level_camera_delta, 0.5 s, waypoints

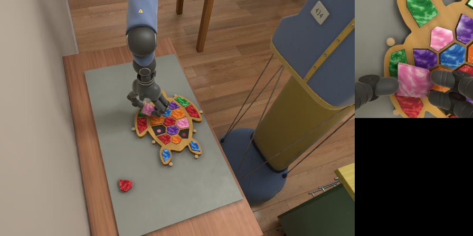R -53 888 601, 3 100 -1, 94 -3 -35, 40, tips 0 -32 159, 15 31 160, -15 31 160. Camera 1813, 6 84 53, 100 -8 0

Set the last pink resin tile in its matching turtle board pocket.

R546510430500416500485t500504498i500497499m500497499
